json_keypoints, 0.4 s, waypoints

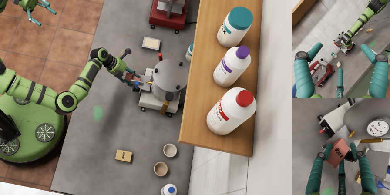R 615 -403 131, 51 -52 -69, 48 -49 73, 54. L 395 -39 372, 36 -93 -7, -91 -33 -26, 102. Camera 174 -919 1608, 27 25 -93, 82 -56 9
{"right": {"points": [554.0, -341.3, 213.0, 597.4, -385.3, 103.6, 633.3, -421.4, 157.6]}, "left": {"points": [351.8, 72.2, 380.3, 340.0, -59.8, 356.2, 450.6, -18.9, 387.5]}}

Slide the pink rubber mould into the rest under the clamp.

{"right": {"points": [574.7, -362.6, 211.5, 620.6, -408.7, 105.6, 652.2, -440.3, 153.0]}, "left": {"points": [351.5, 72.4, 380.5, 339.7, -59.5, 356.4, 450.3, -18.8, 387.9]}}
